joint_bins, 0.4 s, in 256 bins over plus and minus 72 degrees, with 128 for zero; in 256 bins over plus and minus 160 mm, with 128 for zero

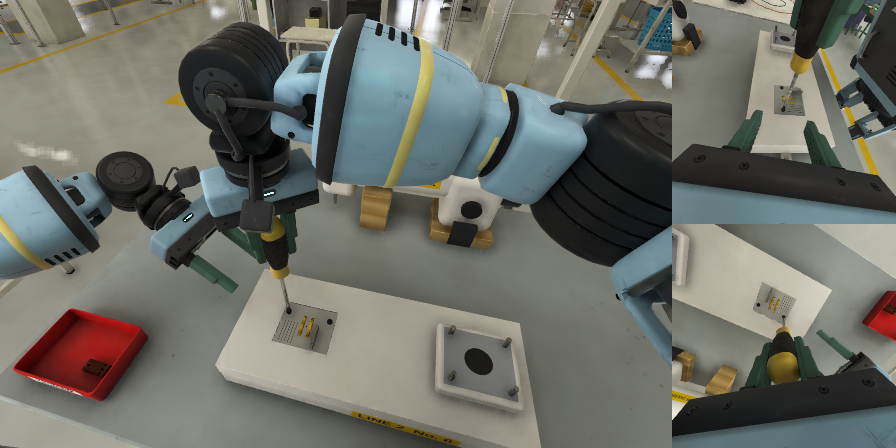R joints 116 -6 -81 80 -86 99 -123, 418 113 225, 1 0 -100, -50 87 -1, 29. L joints 81 55 -67 94 131 -75 100, 446 182 137, -27 -81 -52, -95 31 1, 59. Torso joints 459. Base. Head 6 45. Camera 161 8 529, 71 7 -70, 10 -99 0

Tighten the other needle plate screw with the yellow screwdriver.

131 128 125 128 131 125 217 1 128 128 128 128 128 128 128 136 127 128 128 128 128 128
